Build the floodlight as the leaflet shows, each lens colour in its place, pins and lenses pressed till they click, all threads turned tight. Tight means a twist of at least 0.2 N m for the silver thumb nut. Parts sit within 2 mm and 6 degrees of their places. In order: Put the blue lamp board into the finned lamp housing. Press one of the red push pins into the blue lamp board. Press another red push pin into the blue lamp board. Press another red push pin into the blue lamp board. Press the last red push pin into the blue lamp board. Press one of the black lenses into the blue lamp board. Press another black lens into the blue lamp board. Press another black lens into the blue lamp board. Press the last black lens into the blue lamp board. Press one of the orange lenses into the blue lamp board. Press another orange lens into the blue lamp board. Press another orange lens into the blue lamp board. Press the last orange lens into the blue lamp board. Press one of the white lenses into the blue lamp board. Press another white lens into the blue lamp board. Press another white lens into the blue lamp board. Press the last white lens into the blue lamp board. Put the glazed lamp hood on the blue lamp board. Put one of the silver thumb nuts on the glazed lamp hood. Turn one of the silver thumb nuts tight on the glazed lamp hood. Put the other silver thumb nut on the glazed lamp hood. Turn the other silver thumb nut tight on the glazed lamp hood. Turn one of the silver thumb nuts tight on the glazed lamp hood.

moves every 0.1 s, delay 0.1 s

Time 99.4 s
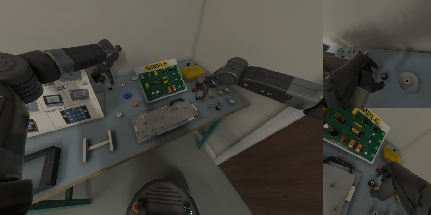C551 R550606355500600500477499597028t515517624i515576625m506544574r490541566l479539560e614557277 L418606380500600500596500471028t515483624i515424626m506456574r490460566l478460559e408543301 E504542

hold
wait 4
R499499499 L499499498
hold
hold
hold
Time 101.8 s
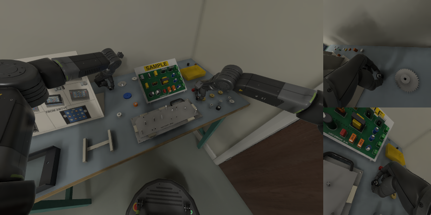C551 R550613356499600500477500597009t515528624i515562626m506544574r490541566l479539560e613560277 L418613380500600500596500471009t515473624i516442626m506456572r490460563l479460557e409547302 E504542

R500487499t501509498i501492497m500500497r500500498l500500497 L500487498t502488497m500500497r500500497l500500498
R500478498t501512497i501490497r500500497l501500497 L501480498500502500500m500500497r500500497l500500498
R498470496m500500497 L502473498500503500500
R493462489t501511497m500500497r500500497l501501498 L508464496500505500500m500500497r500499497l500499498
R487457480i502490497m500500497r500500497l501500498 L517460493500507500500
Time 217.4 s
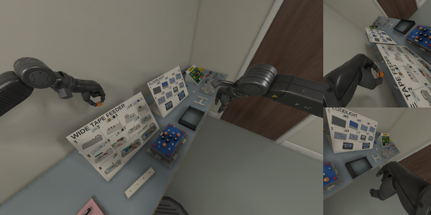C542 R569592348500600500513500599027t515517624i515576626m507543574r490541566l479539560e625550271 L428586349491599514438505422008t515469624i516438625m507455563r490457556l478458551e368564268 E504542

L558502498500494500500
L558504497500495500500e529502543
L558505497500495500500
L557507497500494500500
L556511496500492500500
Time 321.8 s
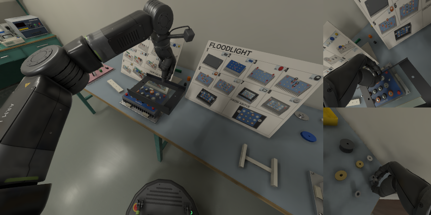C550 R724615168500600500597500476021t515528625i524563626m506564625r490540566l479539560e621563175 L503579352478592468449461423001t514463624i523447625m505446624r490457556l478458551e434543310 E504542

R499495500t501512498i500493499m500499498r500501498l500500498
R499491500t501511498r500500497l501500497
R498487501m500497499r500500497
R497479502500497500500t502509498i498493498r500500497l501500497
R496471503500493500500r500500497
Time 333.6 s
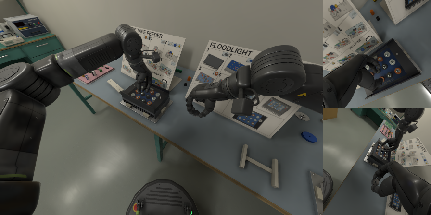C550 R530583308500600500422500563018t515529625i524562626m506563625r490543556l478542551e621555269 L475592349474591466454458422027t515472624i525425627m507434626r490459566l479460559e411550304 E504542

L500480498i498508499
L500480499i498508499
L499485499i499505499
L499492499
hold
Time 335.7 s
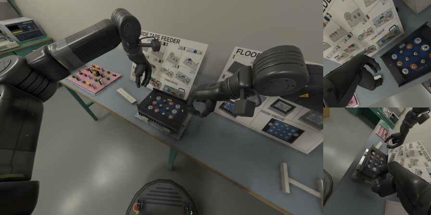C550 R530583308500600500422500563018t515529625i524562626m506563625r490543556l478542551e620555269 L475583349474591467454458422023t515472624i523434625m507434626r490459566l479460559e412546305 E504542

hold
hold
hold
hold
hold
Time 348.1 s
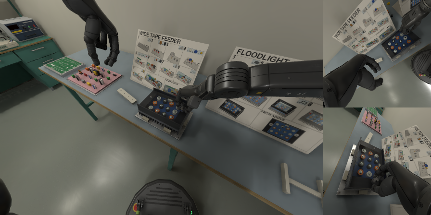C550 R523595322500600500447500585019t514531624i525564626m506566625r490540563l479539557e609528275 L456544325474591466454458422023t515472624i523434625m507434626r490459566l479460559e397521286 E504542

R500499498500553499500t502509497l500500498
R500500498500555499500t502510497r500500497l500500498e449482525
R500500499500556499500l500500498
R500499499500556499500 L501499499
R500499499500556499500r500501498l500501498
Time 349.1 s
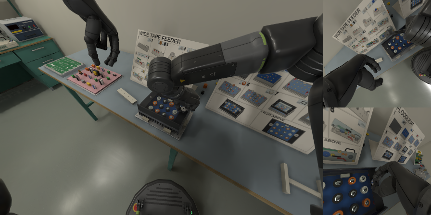C550 R522595322500600500597500524018t515530624i525563626m506564625r490541557l478541552e567522293 L457544326474591466454458422023t515472624i523434625m507434626r490459566l479460559e397521286 E504542

R501499499500555500500r500501499
R501499499500556500500
R501500499500556500500
R501499499500555500500e508510503
R501499499500555501500t502509498m500496499r500501499
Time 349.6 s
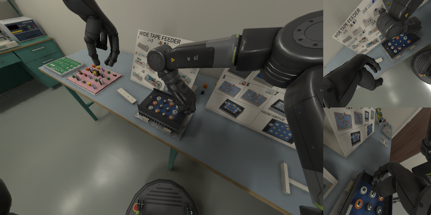C550 R522595322501600500574499432018t515531624i525563626m506564625r490542556l478541551e562528297 L457544326474591466454458422023t515472624i523434625m507434626r490459566l479460559e397521286 E504542

R501499499501556501500t502507498i498494498m500497499r500501500
R502499499500555500500e529501496
R502499499500554500500
R501499499500555500500
R502499499500556500500t502509498i499493498
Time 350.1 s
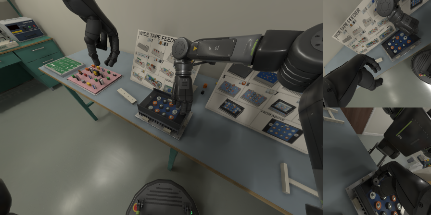C550 R522595322500600500486500401019t515530624i524563626m506564625r490543556l478541551e574529295 L456544325474591466454458422023t515472624i523434625m507434626r490459566l479460559e397521286 E504542

R502499499500555501500t501510498e541487478
R502499499501555500500t501509498
R501499498501555500500t502510498
R501499498501556500500t503510497i498492497m500495498e534484470
R502499498500554500500t503511497m500495499e528485471
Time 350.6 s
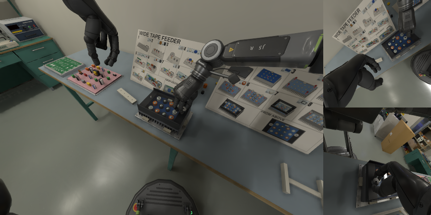C550 R523595322501600500409501458018t514530624i524563626m506564625r490543556l478541551e594522284 L456544326474591466454458422023t515472624i523434625m507434626r490459566l479460559e397521286 E504542

R501499499500548501500e517482475
R501499498501539500500e503477480
R501499498501525500500
R500499499501511500500
R501499499
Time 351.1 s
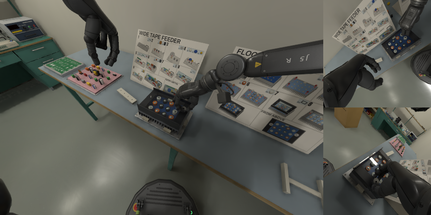C550 R523595322500600500405500531018t515531624i524563626m506565626r490543556l478541551e600513272 L456543326474591466454458422023t515472624i523434625m507434626r490459566l479460559e397521286 E504542

R501499499500500499500
hold
hold
R501499499500501500500t501507498i499494498m500497498
R501499499500502500500t500502500i500498500m500499500
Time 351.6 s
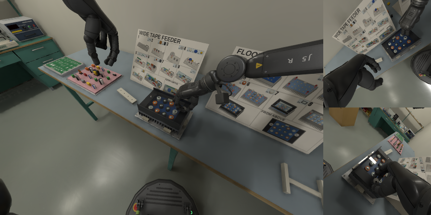C550 R523595322500600500406500533018t515531624i524563626m506564626r490543556l478541551e600511272 L457543325474591466454458422023t515472624i523434625m507434626r490459566l479460559e397521286 E504542

R501499499500503500500t500499500i500501500m500501500
Rt500499500i500501500m500501500
R501499499500495500500t500498500i499502500m500502500
R501499499500485500500t500497500i500502500m500502500
R501499499500468500500t501495500i500505500m500505500r500499502l500499501
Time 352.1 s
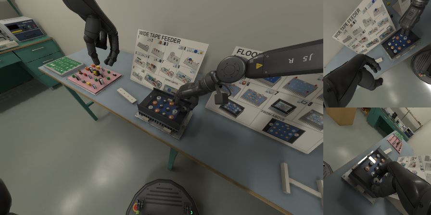C550 R523595322500600500406500534022t514529624i525566626m506567626r490543556l478541551e600511272 L457543326474591466454458422023t515472624i523434625m507434626r490459566l479460559e397521286 E504542

R501500500500453500500i500504499
R500500501500444500500m500502499r500498506l501498505
R499499501500443501500r500499504l501499504
R498498499500442500500t500499500
R499499498500442500500m501499500r500500502l500500502e457514529
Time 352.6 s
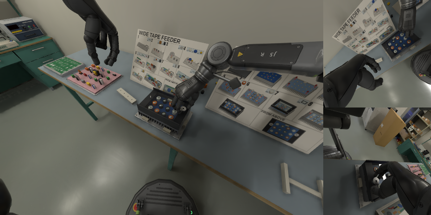C550 R523595322500600500409500458031t515524624i524570625m506571625r490541561l479539555e598530284 L456543326474591466454458422023t515472624i523434625m507434626r490459566l479460559e396521286 E504542

R499499498500443500500
R499499499500442500500i499499500r500500502l500500502
R500499499500442499500r500500502l500500502
R500499499501442499500r500500502e457499512
R500499499501442499500
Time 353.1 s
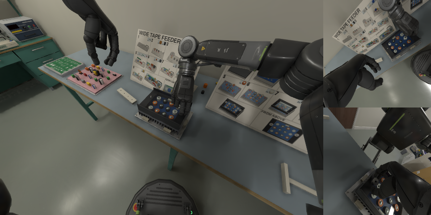C550 R522595322499600500488499401031t515524624i523570625m507570625r490541564l478539558e577536296 L456543325474591466454458422023t515472624i523434625m507434626r490459566l479460559e397521286 E504542

R500499499501442499500r500499501l501500501e467484501
R500499498501442499500r500499501e471475496
R500499498501443499500e479473493
R501499498500443500500
R501499498500443500500
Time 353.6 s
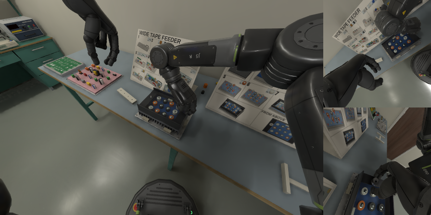C550 R522595322500600500578500438031t515524624i523570625m507570625r490540566l479539560e562527297 L457543325474591466454458422023t515472624i523434625m507434626r490459566l479460559e397521286 E504542

R502499498500443500500e508486493
R501499498500443500500
R501499498500443500500
R501498498500443500500
R502499498500443500500e536493487
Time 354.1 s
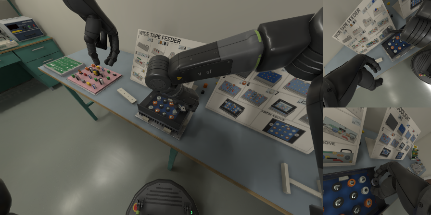C550 R522595322500600500594500533031t515524624i523569625m507570625r490540566l479539560e568521293 L457543325474591466454458422023t515472624i523434625m507434626r490459566l479460559e397521286 E504542

R501499498500443500500
R502499498500443500500e552508484
R502499499500443501500
R502499499500443501500
R502499499500443501500e551518474
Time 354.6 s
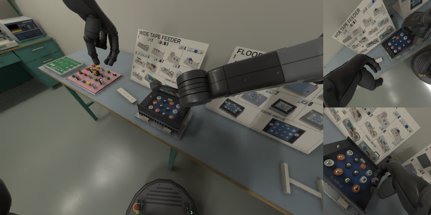C550 R522595321500600499522500597031t515524624i523569625m507570625r490540566l479539560e591522285 L457543325474591466454458422023t515472624i523434625m507434626r490459566l479460559e397521286 E504542

R502499499501449501500
R502499500500453501500
R501499501500459500500
R501499501500466501500
R500499501500475501500e506507497
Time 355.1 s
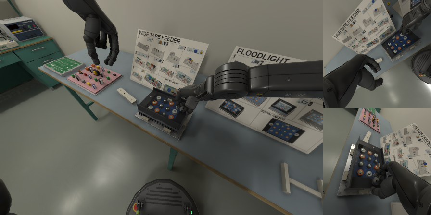C550 R523595321501600500439500579031t515524624i523570625m507570625r490540566l479539560e610530275 L456543325474591466454458422023t515472624i523434625m507434626r490459566l479460559e397521286 E504542

hold
R500498499501496500500
hold
hold
R500499500500499500500t500502500m500498500
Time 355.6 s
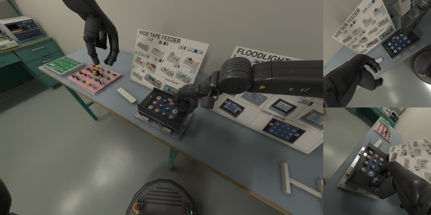C550 R523595321500600501422499563031t515524624i523570625m507570625r490540566l479539560e612532274 L456543325474591466454458422023t515472624i523434625m507434626r490459566l479460559e397521286 E504542

R500500500499498500500t500505500i500497500m500496500
R500500499499497500500m500496500
Rt500504500i500496500m500496500
R500499499501503500500t500504500i500497500m500501500
R500499499501509500500i500496500m500501500
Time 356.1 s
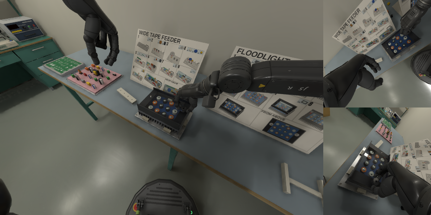C550 R523595322500600500420500561023t515529624i523567625m507566625r490540566l479539560e612532274 L456543325474591466454458422023t515472624i523434625m507434626r490459566l479460559e397521286 E504542

R500499498500517499500t499500500i500501500m500499500
R500499498499526499500t501504498i500499499m499496499r500500499l500500499
R500499498500536500500t501507498i500497499m499494499r500500497l500500497e487493509
R500499499500544500500t501505499i500497500m500496499
R499499499500550500500m500496498r500500497
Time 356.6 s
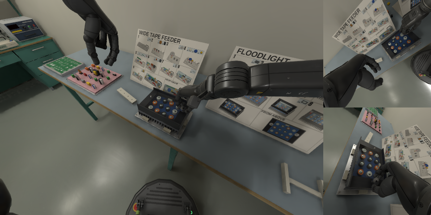C550 R523595321501600500447501585020t515531623i524566625m506566625r490540565l479539558e609529275 L456543325474591466454458422023t515472624i523434625m507434626r490459566l479460559e397521286 E504542

R499499499500554500500t500505499i499496499m500495498r500500497l501500498
R499499499501555500500l501501498e450483525
R500499499500556500500t501507498r500500497l500501498
R500499500500556499500t501508498r500500497l500500498
R500499500500556499500l500500498e450497518
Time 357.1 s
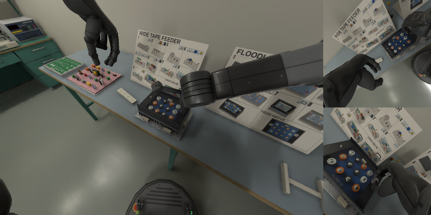C550 R522595322499600500536500593019t515531624i524565625m506566625r491540561l479540555e588523287 L457544326474591466454458422023t515472624i523434625m507434626r490459566l479460559e397521286 E504542

R500499500500556499500t501509498i499495499m500494499r500501498l500501498
R501499500500556500500l500501498
R501499499500555500500t501510497m500494498r499501499e469504508
R501499499500554500500e471497503
R501499499500555500500r499501499l500501499e474497502
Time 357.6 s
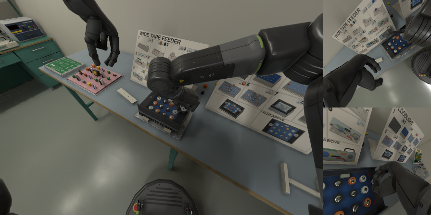C550 R522595322500600500598500522019t515531624i524565625m506565626r490541558l479541552e568523294 L457544326474591466454458422023t515472624i523434625m507434626r490459566l479460559e397521286 E504542

R501499499500555500500
R501499499500556500500
R502499499500555500500r500502499
R502499499500555500500e508511504
R502499499500555500500
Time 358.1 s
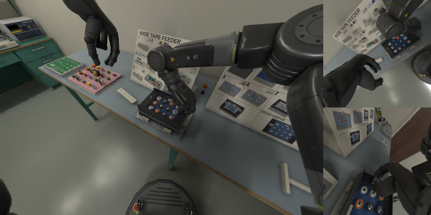C550 R522595322500600500573500431019t515531624i524565625m506565625r490542556l478542551e561526296 L457544325474591466454458422023t515472624i523434625m507434626r490459566l479460559e397521286 E504542

R502499499500556500500
R502499499500555501500
R502499499500555500500
R501499498500556500500
R501499498500556500500
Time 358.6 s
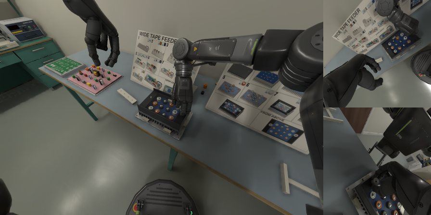C550 R522596323500600500484500401018t515531624i524565625m506565625r490543556l478542551e574529295 L457544326474591466454458422023t515472624i523434625m507434626r490459566l479460559e397521286 E504542

R501499498501556500500
R501499498501555500500e539484474
R501499498500555501500
R501499498500555501500t502509498i499496499m500496499e534487471
R501499498500555500500t502510498m500495499e528487472
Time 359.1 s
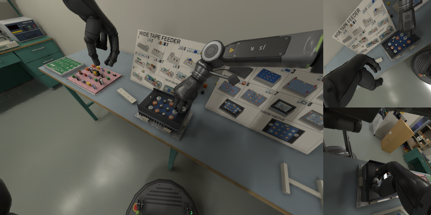C550 R523595322500600500409500459018t514531624i524564625m506565625r490543556l478542551e594522283 L456544325474591466454458422023t515472624i523434625m507434626r490459566l479460559e397521286 E504542

R501499498501548500500t503510497m500495498e517482475
R500499499501538500500m500494498e502476481
R500499499501523500500
hold
R500499499500502500500t502509498
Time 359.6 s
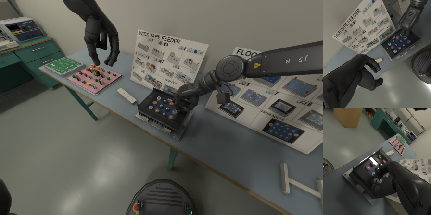C550 R523595322500600500405500531019t515531624i524565625m507565626r490543556l478542551e600513273 L456544326474591466454458422023t515472624i523434625m507434626r490459566l479460559e397521286 E504542

Rt501506499i499497499m500496499
hold
Rt501504499i500498499m500497499
R500499499500501499500t500501500i500499500m500499500
R500499499500502499500t500499500i500501500m500501500
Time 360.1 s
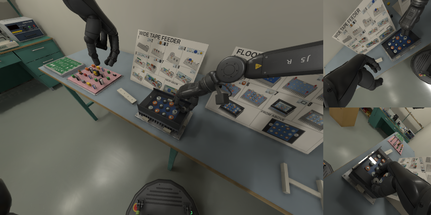C550 R523595322500600500406500533020t515531624i524565625m507565626r490543556l478542551e600512272 L457544326474591466454458422023t515472624i523434625m507434626r490459566l479460559e397521286 E504542

R500499499501503500500t500499500
R501499499501501500500t500498500i500502500m500502500
R501499499500494500500t500498500i500503500m500503500
R500499500500482500500t500497499i500504500m500504499
R500499500500464500500t500497500i500502500r500499501l500500501
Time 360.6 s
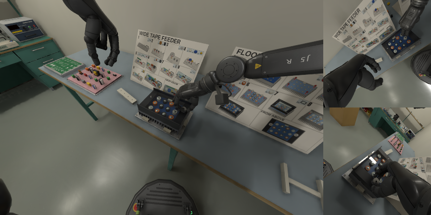C550 R523595322500600500405500530025t514528624i524568625m507569626r490543556l478542551e600512272 L457544326474591466454458422023t515472624i523434625m507434626r490459566l479460559e397521286 E504542

R501499501500450500500t501497500m500501500r500497503l500498504
R501499500500444500500r500498506l500499503
R500499500500443500500t500498500r500500505l501498505
R499499499500442500500r500500503l500500503
R499499499499443500500r500500502l500500503
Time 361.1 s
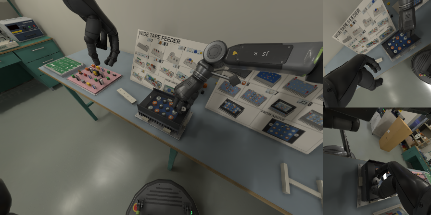C550 R523595322500600501416500445030t515524624i524570625m507570626r490541562l478540556e597530285 L456544326474591466454458422023t515472624i523434625m507434626r490459566l479460559e397521286 E504542

R499499499499442500500r500500502l500500502e451508525
R499500499500443499500r500500502
R499499499501442499500r500500502
R499499498501442499500r500500502l501500501
R500499498501442499500e466496506
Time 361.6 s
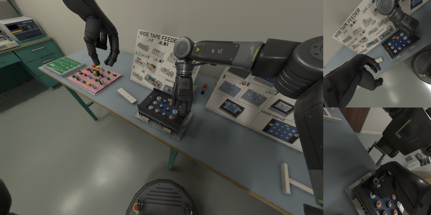C550 R522595322499600500502500400031t515524624i524570625m507570626r490541565l478540558e576535297 L457544325474591466454458422023t515472624i523434625m507434626r490459566l479460559e397521286 E504542

R500499498501442499500r500499501e469485501
R500499499501442499500l500499501e472474495
R500499499500443499500e480474493
R501498498500442500500
R501499498500443500500
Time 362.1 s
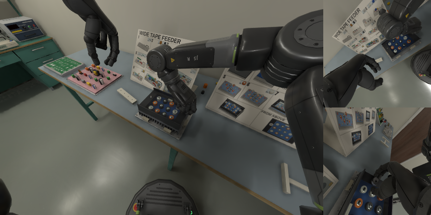C550 R522595322500600500586500449031t515524624i524570625m507570626r490540566l479539560e562527297 L457544325474591466454458422023t515472624i523434625m507434626r490459566l479460559e397521286 E504542

R502499498500443500500e512485492
R501499498500443500500
R501499498500443500500
R501499498500443500500
R502499498500443500500e538492486
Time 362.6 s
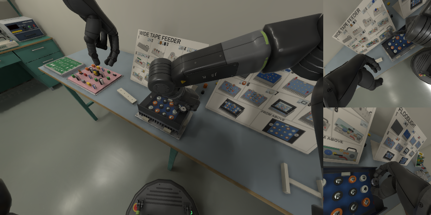C550 R522595322500600500588500547031t515524624i524570625m507570626r490540566l478539560e569521293 L457544326474591466454458422023t515472624i523434625m507434626r490459566l479460559e397521286 E504542

R502499498500444500500e546502486
R501499498500443500500
R502500499500443501500
R502499499500443501500
R502498499500445501500
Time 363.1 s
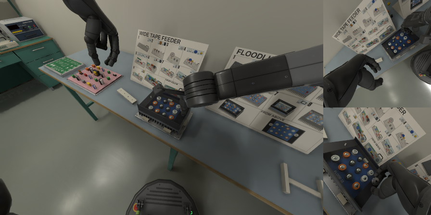C550 R522596322500600500508500600031t515524624i524570625m507570626r490540566l478539560e592523285 L457544326474591466454458422023t515472624i523434625m507434626r490459566l479460559e397521286 E504542

R502498500500450501500e538516477
R502499501500455501500
R501499501500461501500
R500499501501467501500
R500499500501477501500
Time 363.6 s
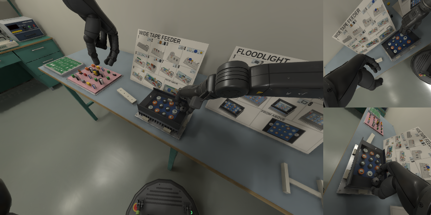C550 R522595322500600500433500574031t515524624i524570625m507570626r490540566l478539560e610530275 L456543326474591466454458422023t515472624i523434625m507434626r490459566l479460559e397521286 E504542

Re501501499
R500499499500497500500
hold
hold
R501499500500499500500t500502500i500498500m500496499
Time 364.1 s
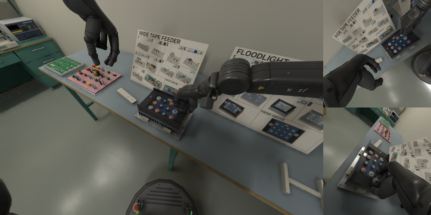C550 R522595322500600500423499563031t515524624i524570625m507570626r490540566l478539560e612532274 L457544326474591466454458422023t515472624i523434625m507434626r490459566l479460559e397521286 E504542

R501499500500498500500t500504500i500496500m500494499
R500499499500497500500i500496500
Rt500503500i500495500m500496500
R500499498500502500500t500503500i500495500m500501500
R500499498500509500500t500503500i500501500
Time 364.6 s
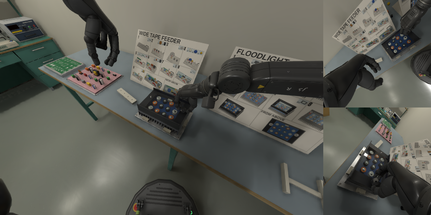C550 R522595322500600500421499561022t515528624i524565626m507565625r490540566l478539560e612532274 L456544326474591466454458422023t515472624i523434625m507434626r490459566l479460559e397521286 E504542

R501499498500518499500t500504500i500501500
R500499498500526499500t501500500i500497499m500499500
R499499499500536500500t501504499i499494499m500496499r500501499l500500499e487494510
R499499499500544500500t501507497i499492498m499494498r500500497l501500497
R500500500500550500500t501509497i499493498m499494498
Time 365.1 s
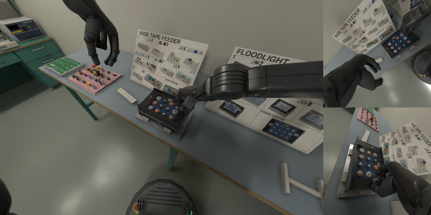C550 R522595322500600500454500589020t515530624i524564625m507566625r490540565l478539559e609529276 L456544326474591466454458422023t515472624i523434625m507434626r490459566l479460559e397521286 E504542

R500499499500553500500r500500497l501501497e457483524
R500499499500555500500r500500497l501501497
R500499499500556500500t500508498m500496499r500500497
R500499499500557499500t500505499i499496499m500498499r500500497l500500498e446491521
R500499499500556499500r500500497l500500498
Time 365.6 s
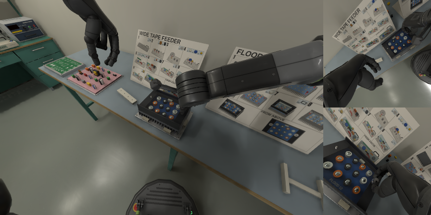C550 R522596322499600500545501589019t515531623i524564625m506565625r490540561l479540555e588523287 L457544326474591466454458422023t515472624i523434625m507434626r490459566l479460559e397521286 E504542

R501499499500555499500m500497499l500500498
R501499499500555500500r500501498l500501498
R501499499500555500500t501507498i499495499e467503508
R501499499500555500500t501508498m500496499e469496503
R501499499500555500500t501509498i498494499r499501499l500501499e474497502
